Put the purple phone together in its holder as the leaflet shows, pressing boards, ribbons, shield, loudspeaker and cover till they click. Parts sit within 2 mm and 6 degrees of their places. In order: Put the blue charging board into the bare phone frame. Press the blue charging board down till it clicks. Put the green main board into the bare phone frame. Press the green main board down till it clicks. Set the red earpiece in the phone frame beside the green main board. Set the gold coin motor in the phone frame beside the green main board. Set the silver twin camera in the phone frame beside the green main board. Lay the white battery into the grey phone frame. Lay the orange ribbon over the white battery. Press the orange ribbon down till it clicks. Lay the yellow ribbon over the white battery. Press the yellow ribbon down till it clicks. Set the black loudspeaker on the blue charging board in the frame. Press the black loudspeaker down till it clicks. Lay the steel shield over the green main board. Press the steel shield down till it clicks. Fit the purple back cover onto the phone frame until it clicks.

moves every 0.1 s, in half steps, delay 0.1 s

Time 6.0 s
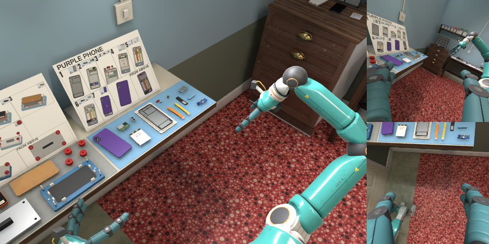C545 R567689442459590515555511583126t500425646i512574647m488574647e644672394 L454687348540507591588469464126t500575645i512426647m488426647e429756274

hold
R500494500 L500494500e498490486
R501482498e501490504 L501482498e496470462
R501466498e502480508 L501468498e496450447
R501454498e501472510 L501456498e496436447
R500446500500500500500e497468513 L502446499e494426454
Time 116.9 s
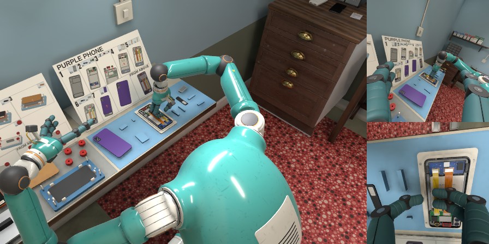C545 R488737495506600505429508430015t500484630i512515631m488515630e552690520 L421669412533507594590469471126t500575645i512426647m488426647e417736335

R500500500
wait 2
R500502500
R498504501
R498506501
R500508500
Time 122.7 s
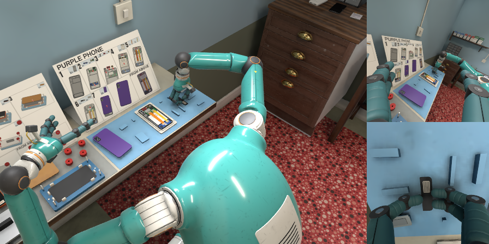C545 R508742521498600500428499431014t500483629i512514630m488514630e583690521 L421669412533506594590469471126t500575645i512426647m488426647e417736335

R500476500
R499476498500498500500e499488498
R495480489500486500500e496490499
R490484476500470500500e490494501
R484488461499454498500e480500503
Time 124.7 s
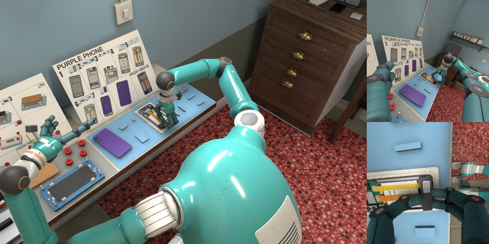C545 R491737478500600499569499428014t500483629i512514630m488514631e551692520 L421669412533506594590469471126t500575645i512426647m488426647e417736335

hold
hold
R500502500498500501500
R501506502
R499506502498498501500
R499506502498498501500
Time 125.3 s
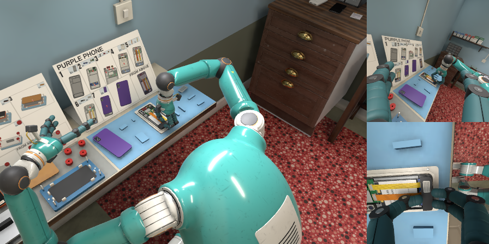C545 R491738478500600498570499429014t500483629i512514630m488514631e552693520 L421669412533506594590469471126t500575645i512426647m488426647e417736335

R500504500498500501500
hold
R500502500
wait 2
Rt500502499i500499499m500499499
Rt500501500i500499500m500499500
Rt500498500i500502500m500502500
Rt500497500i500503500m500503500
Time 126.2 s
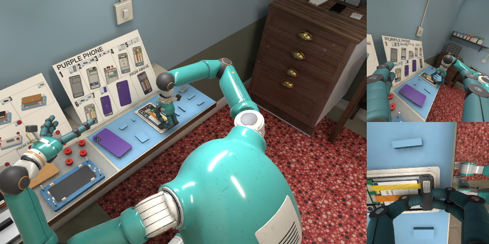C545 R491738478499600497570498429014t500483629i512514630m488514631e552693520 L421669412533506594590469471126t500575645i512426647m488426647e417736335

Rt500496500i500504500m500504500
R500502500
Rt500497501
hold
R500500500
R500496500t500497501
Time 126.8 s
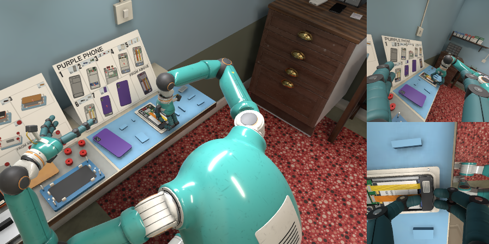C545 R491739478499600497571498429021t500480628i512518630m488518631e552694520 L421669412533506594590469471126t500575645i512426647m488426647e417736335

R496494507503500503500
R488490518508502508500t500500501m500501500
R485492521509502512500t500502500
R488496516509500510500
R492500510506500507500
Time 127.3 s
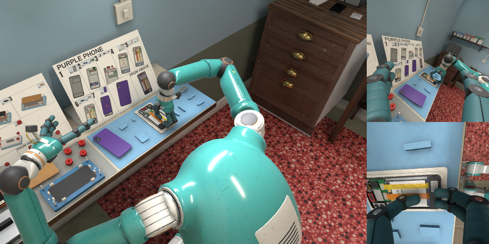C545 R489737481493600502570506429023t500479630i512518630m488519631e553693520 L421669412533506594590469471126t500575645i512426647m488426647e417736335

Rt500501500i500501500
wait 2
R501502502
R499506502
R499508502
R500508500
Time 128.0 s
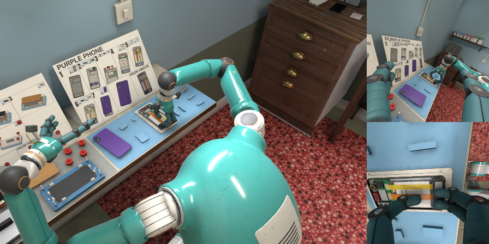C545 R488738483491600504569509429022t500480630i512519630m488519631e554693521 L421669412533506594590469471126t500575645i512426647m488426647e417736335

R500510500
R500510500i500500501
R498512501
R498516501i500501502
R498518501i500501503m500501502
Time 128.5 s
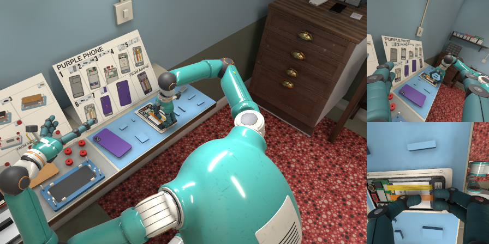C545 R488738483491600504570509429021t500480630i512518629m488518629e554693521 L421669412533506594590469471126t500575645i512426647m488426647e417736335

R499518502
R499520502i500502504m500502503
R499524502i500503505m500503504
hold
Ri500504506m500504505
Ri500505506
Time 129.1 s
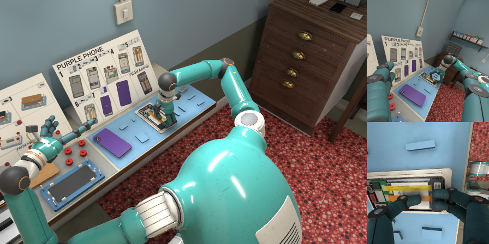C545 R488739482492600504570508429020t500480630i512517628m488517629e554694521 L421669411533506594590469471126t500575645i512426647m488426647e417736335

Rm500505506
R497520503t500496500i500510507m500510506
R497514503i500511507m500511506
R499508502i500512506m500512505
R500502500i500511506
R502496499i500511505m500510504
R507492513500498500500
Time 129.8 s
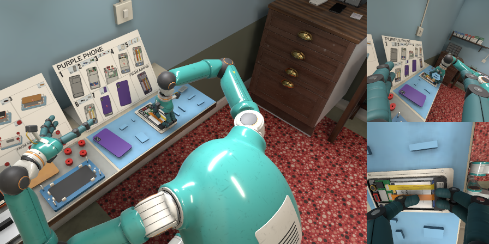C545 R488738483492600504569508429029t500476630i512522632m488523632e554693521 L421669412533506594590469471126t500575645i512426647m488426647e417736335

R515490533499496498500i500507502m500504501
R523490556499496498500i500503500m500497498
R529490571498496499500i500496497m500494496
R533492580497494497500i500493496m500494497e563488504
R535496586i500493496m500496498
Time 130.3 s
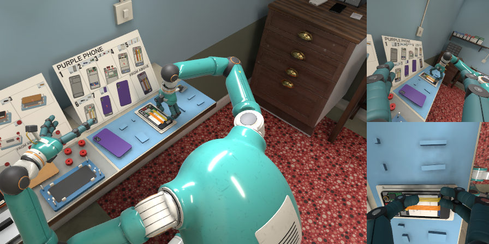C545 R492735494492600502572507431035t500476630i512530634m488527633e563692522 L421669412533506594590469471126t500575645i512426647m488426647e417736335

R536498590499496496500
R536500590497496497500
R535502588497494497500
R535502588499494496500
R535506588499496496500
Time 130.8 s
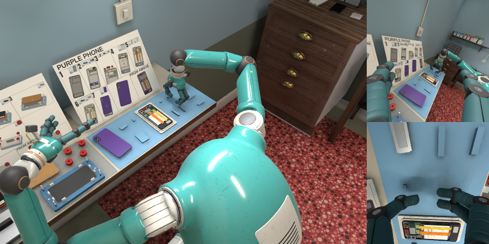C545 R502734517495600500575504434030t500476630i512523631m488523631e577691522 L421669412533506594590469471126t500575645i512426647m488426647e417736335

R535508586499496496500
R530512575499496498500
R522512558499496498500
R514510538499496498500
R508508523499496498500
